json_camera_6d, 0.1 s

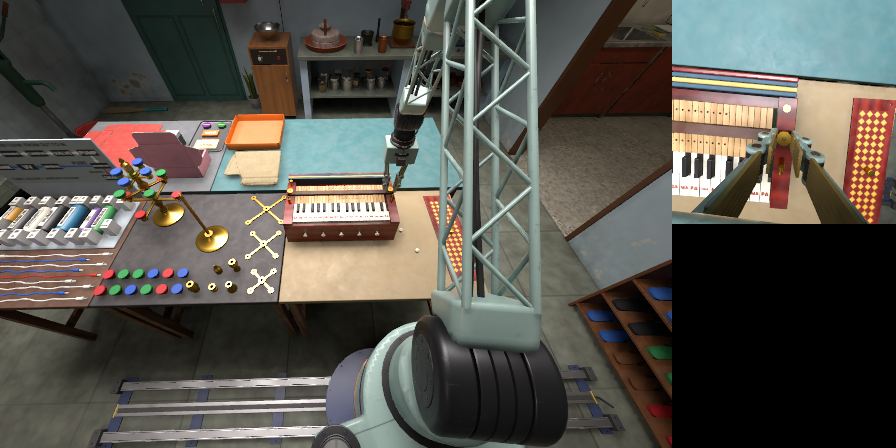R 248 -169 1127, 0 59 81, 100 2 -2, 25. Base. Camera 1000, 0 -59 -81
{"arm": {"position": [0.248, -0.169, 1.127], "rotation": [0.027, -0.808, 0.588, 1.000, 0.021, -0.016], "gripper": 0.025}, "base": [0.000, 0.000, 0.000]}

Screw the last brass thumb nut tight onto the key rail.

{"arm": {"position": [0.248, -0.169, 1.127], "rotation": [0.143, -0.800, 0.582, 0.990, 0.115, -0.085], "gripper": 0.019}, "base": [0.000, 0.000, 0.000]}
